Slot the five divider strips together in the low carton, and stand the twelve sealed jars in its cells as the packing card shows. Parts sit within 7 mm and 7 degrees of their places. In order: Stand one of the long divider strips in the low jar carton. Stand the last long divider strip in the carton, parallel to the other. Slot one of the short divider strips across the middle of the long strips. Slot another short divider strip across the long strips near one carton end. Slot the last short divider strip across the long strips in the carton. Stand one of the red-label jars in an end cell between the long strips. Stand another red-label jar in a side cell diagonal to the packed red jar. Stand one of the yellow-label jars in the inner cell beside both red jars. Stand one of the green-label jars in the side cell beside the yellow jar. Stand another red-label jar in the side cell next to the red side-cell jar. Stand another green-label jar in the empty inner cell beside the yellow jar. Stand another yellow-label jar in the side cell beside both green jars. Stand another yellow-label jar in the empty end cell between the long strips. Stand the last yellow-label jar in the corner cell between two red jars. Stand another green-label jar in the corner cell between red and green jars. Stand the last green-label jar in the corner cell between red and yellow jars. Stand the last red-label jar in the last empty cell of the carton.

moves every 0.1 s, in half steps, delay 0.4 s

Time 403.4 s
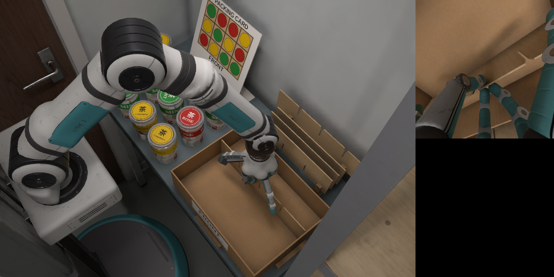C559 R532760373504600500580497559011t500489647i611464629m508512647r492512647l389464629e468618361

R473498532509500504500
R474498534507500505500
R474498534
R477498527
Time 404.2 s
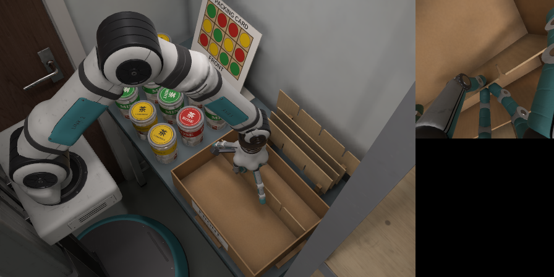C559 R525760382499600506581497559010t500490647i611464629m508512647r492512647l389464629e466616364

R500498498495500497500
R500498498495500497500
hold
R498500498498500498500
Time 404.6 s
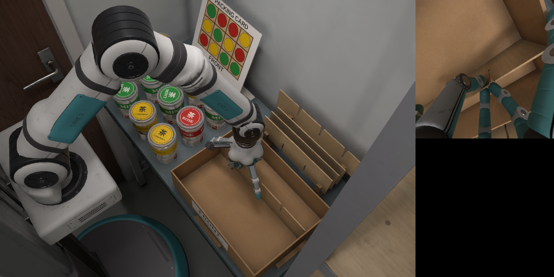C559 R523760385500600505581497559010t500490647i611464629m508512647r492512647l389464629e464615366

hold
Ri501501500
hold
hold
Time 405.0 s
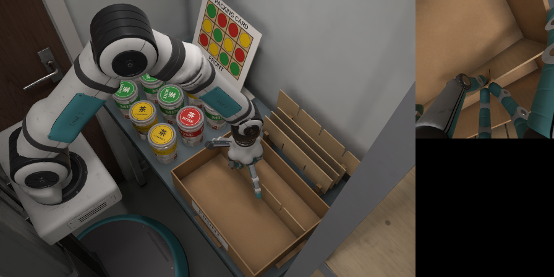C559 R523760385502600502580497559010t500490647i611463629m508512647r492512647l389464629e464615367

hold
Ri500500499
Ri500499500
Ri499499500
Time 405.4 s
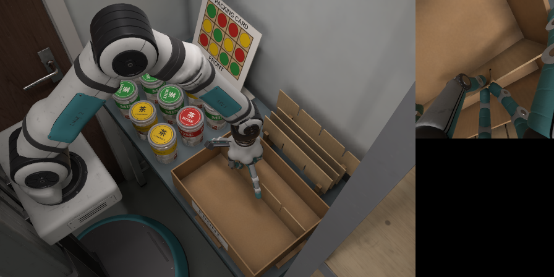C559 R523760385502600501580497559010t500490647i613464629m508512647r492512647l389464629e464615367

Ri498499501
Ri499499501
Ri498499501
Ri499500501
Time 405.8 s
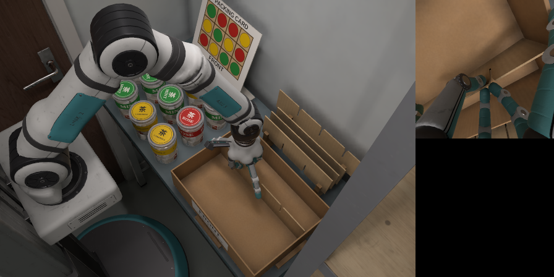C559 R523760385502600501580497559010t500490647i613464628m508512647r492512647l389464629e464615367

Ri500501500
Ri499502501
Ri499503501
hold
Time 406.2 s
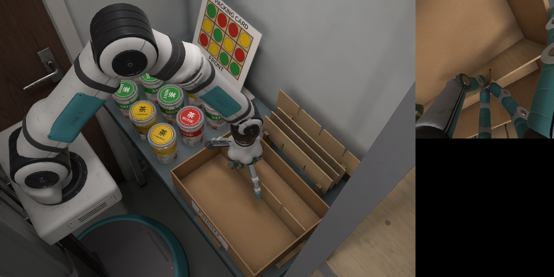C559 R523760385502600501580497559010t500490647i613462628m508512647r492512647l389464629e464615367

Ri499502501
Ri499501501
Ri499500501
Ri499499501
Ri498498501
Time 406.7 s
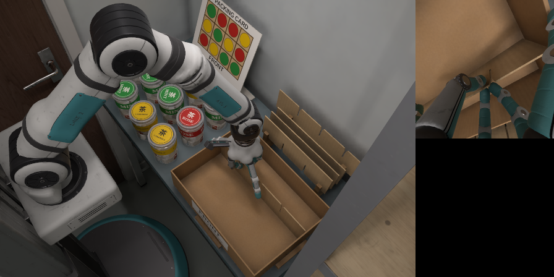C559 R523760385502600501580497559010t500490647i612465629m508512647r492512647l389464629e464615367

Ri498498501
R498498498498500498500
hold
R498500498500500498500i499501501
Ri499502501
Ri499503501
Rt500498500m501501500r499501500
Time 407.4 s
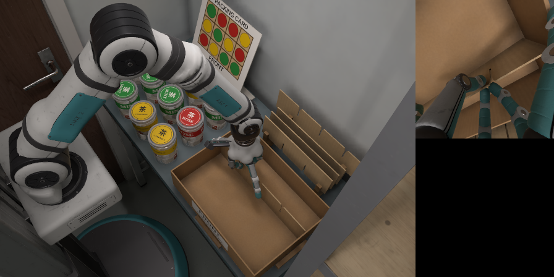C559 R523760385503600501580497559010t500490647i612462629m508512647r492512647l389464629e464615367

hold
hold
Ri500499500m501501500r499501500
Rm501502500r499502500
Ri500498500
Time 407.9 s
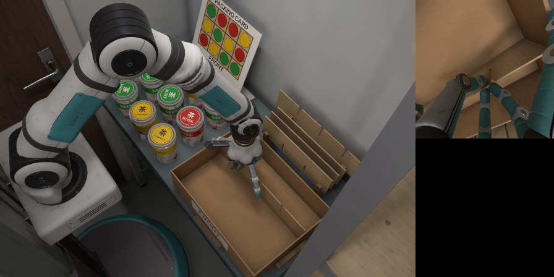C559 R523760385503600501580497559010t500490647i612464629m508512647r492512647l389464629e464615367

Rm501502500r499502500
Ri498499501m501501500r499501500
Ri499500501
hold
Ri499501501
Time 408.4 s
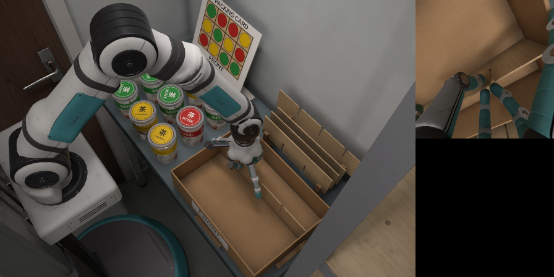C559 R523760385503600501580497559015t500488647i613463628m510514647r490514647l389464629e464615367

Ri500501501
Ri500502500
R498498498
R498492498i502501499
R498486498i499501501
R500478498i499499501
R500466498i501498499
R500446498i501498499
R504428499i501499499
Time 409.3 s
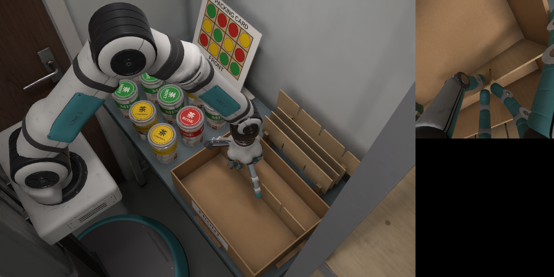C559 R523759385503600501580497559016t500488647i615464627m510515647r489515647l389464629e463615367

R522422506503500495500i501499499
R545426514505500493500i501500499
R567440522506500491500
R584454525510500488500i501500499
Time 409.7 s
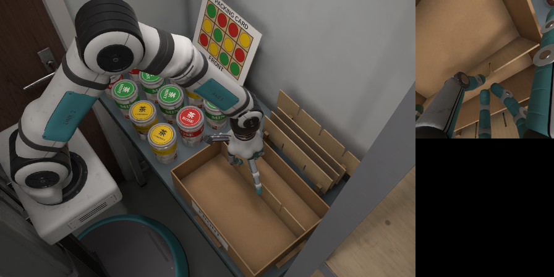C559 R523751385504600501580497559016t500488647i613463629m511515647r489515647l389464629e459611366

R591466527510500488500
R594476531510500488500
R594490535510500488500
R595504537510500486500
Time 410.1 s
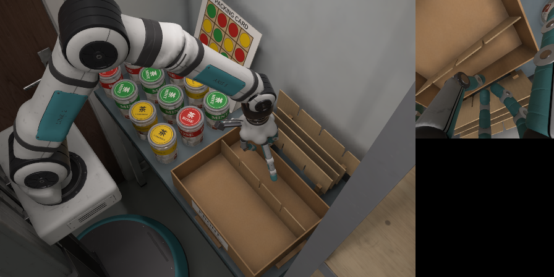C559 R534736389509599505580490559016t500488647i613463629m511515647r489515647l389464629e454607364

R595512537510500488500
R591516538508500488500
R580516534506500489500
R566512528506500491500
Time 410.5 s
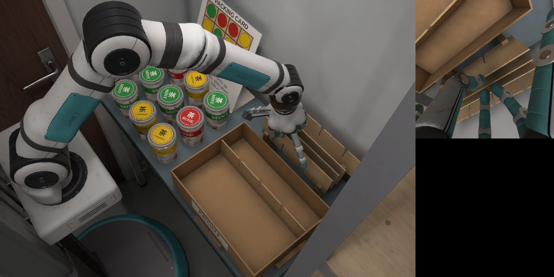C559 R555733397517598512579479558016t500488647i613463629m511515647r489515647l389464629e461613366

R547506520505500493500
R529504511503500495500
hold
R502500500
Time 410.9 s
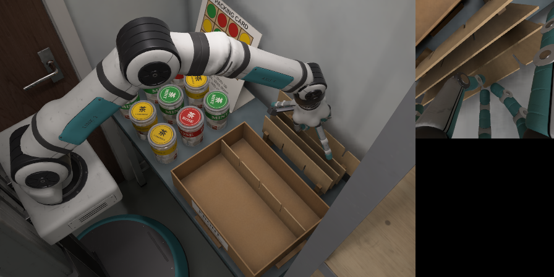C559 R573736405524596517577471557016t500488647i613463629m511515647r489515647l389464629e472624369

hold
hold
R498508500502498498500
R498516500
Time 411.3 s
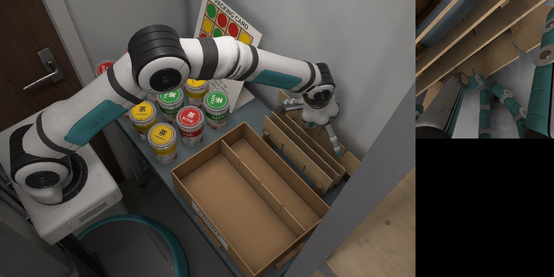C559 R579737407526595519576468556016t500488647i613463629m511515647r489515647l389464629e476630370

R498522498
R498520498
R498518498
R498514500
hold
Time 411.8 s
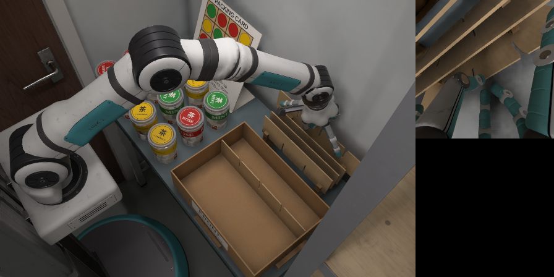C559 R579739407527594519575467557016t500488647i613463629m511515647r489515647l389464629e476630370

hold
hold
hold
Rt500507497m498497499r502497499
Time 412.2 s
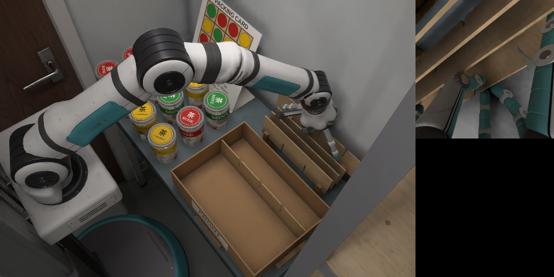C559 R579744407527594519575467557016t500488647i613463629m511515647r489515647l389464629e478632371

Rm498496498r502496498
Rt500507497m498496498r502496498
Rt500506497m497496498r503496498
Rt500507496m497497498r503497498
Rm497497498r503497498
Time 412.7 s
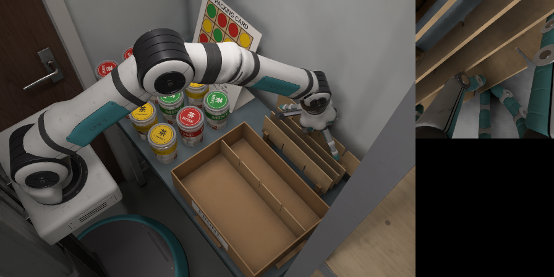C559 R579744408527594519575467557013t500491646i613463629m510514646r490514646l389464629e478632371

Rm498497498
Rm499496498r501496498
hold
Rt500504497
hold
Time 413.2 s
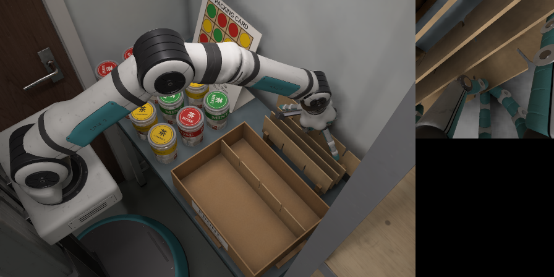C559 R579744408527594519575467557006t500496644i613463629m508512645r492512645l389464629e478632371

hold
R498480498
R498458498500500502500
R495434495497500507500
R493418493492500512500
R488406492487500519500
R481408487484500523500
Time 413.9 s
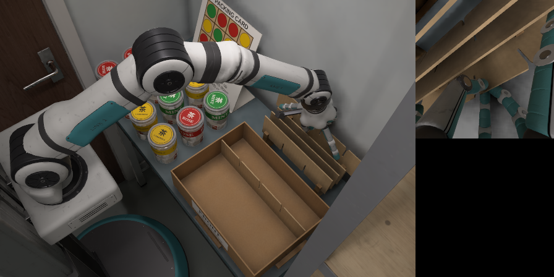C559 R579741408527594519575467557006t500496643i613463629m508512645r492512645l389464629e477632371

R464426474486500521500
R445448460489500516500
R424470445492500510500
R413490437495500507500
